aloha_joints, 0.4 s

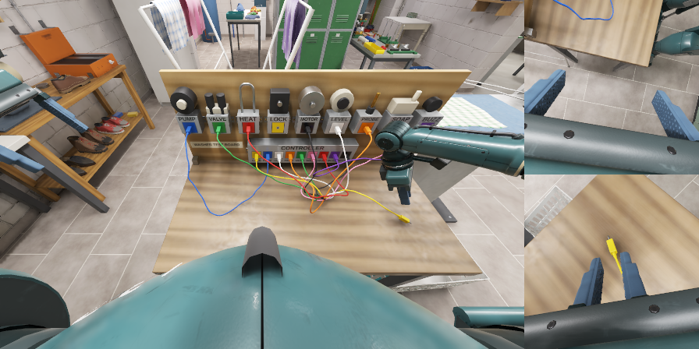R joints 87 58 -108 93 76 -104 160, 402 -429 106, -33 -48 -81, -83 55 1, 23. L joints -6 128 -8 96 -25 76 83, 380 402 324, 0 -44 -90, -100 0 0, 110. Torso joints 419. Base. Head 0 49. Camera 107 0 544, 66 0 -75, 0 -100 0
[-0.097, 2.237, -0.144, 1.671, -0.444, 1.332, 1.442, 1.00, 1.519, 1.004, -1.876, 1.626, 1.323, -1.816, 2.798, 0.21, 0.419, 0.000, 0.000, 0.000, 0.000, 0.851]

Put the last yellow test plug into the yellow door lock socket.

[-0.098, 2.238, -0.144, 1.671, -0.444, 1.332, 1.442, 1.00, 1.463, 1.046, -1.900, 1.513, 1.380, -1.686, 2.852, 0.21, 0.418, 0.000, 0.000, 0.000, 0.001, 0.851]
